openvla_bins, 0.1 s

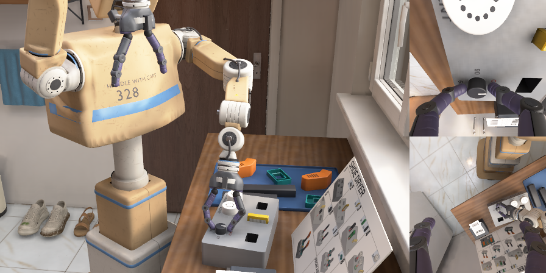R -146 -143 1056, 1 93 38, 64 -30 71, 126, tips 0 -74 146, 0 74 147. L 46 242 1255, -11 99 -4, 98 10 -20, 31, tips 0 23 145, 0 -24 146. Base. Camera 1626, -1 -93 -38

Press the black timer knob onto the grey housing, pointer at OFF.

128 128 128 128 128 128 255 128 128 128 128 128 128 128 128 128 128 128 128 86 128 127 128 128 128 128 128 128 128
